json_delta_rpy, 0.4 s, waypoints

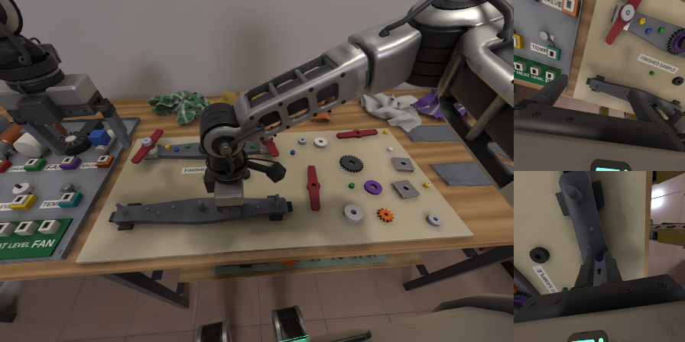R 347 -3 885, 0 0 -100, -100 10 0, 20. L 450 250 1015, 0 0 -100, 0 -100 0, 110. Base. Head -10 49. Camera 117 -13 1268, 64 -11 -76, -17 -99 0

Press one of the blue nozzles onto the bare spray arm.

{"right": {"position": {"x": 0.0, "y": 0.0, "z": 8.5}, "grip": 0.25}, "left": {"position": {"x": -0.2, "y": 0.3, "z": -0.2}}, "head": {"pan": 0.1, "tilt": 0.0}}
